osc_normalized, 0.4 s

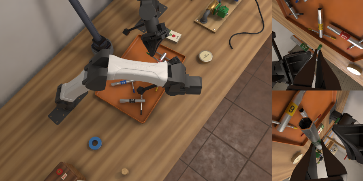R 310 51 102, -54 66 -52, -71 -3 70, 16. L 242 78 108, 63 -38 -67, 1 87 -48, 5. Camera 583 -318 947, -31 25 -92, 77 64 -9

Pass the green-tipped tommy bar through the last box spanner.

[-0.084, 0.057, 0.000, 0.000, 0.000, 0.060, 0.85, 0.051, 0.043, 0.000, 0.000, 0.000, 0.059, 0.89]
